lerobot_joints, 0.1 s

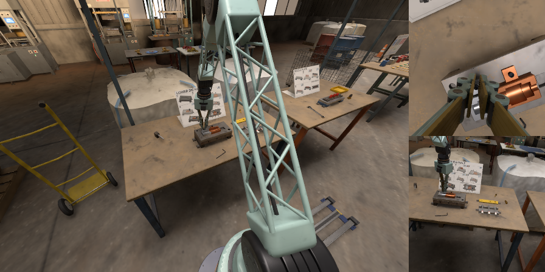R joints 13 45 97 1 38 16, 827 -187 112, 1 1 -100, -50 -87 -1, 8. Torso joints 189. Base. Camera 56 174 775, 67 -32 -67, -43 -90 0
{"j1.pos": 13.4, "j2.pos": 45.1, "j3.pos": 96.8, "j4.pos": 0.7, "j5.pos": 37.8, "j6.pos": 16.1, "grip.pos": 4, "t1.pos": 188.8, "forward.pos": 0.0, "left.pos": 0.0, "turn_left.pos": 0.0}

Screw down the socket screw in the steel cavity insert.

{"j1.pos": 13.1, "j2.pos": 45.2, "j3.pos": 96.7, "j4.pos": -0.1, "j5.pos": 38.0, "j6.pos": 8.9, "grip.pos": 13, "t1.pos": 188.7, "forward.pos": 0.0, "left.pos": 0.0, "turn_left.pos": 0.0}
